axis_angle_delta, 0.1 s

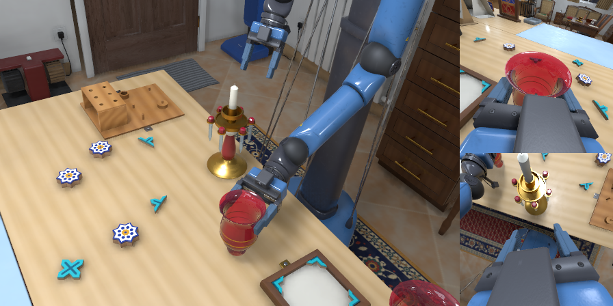R 286 -26 254, 44 24 -86, 48 -88 0, 70. L 554 305 113, 91 33 -26, 34 -94 0, 84. Base. Camera 974 797 843, -46 -61 -64, -83 55 7

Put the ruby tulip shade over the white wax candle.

right position: 0.0 0.0 0.0
left position: 0.0 0.0 2.1; rotation: 0.33 0.89 0.31 0.2; gripper: 7.9
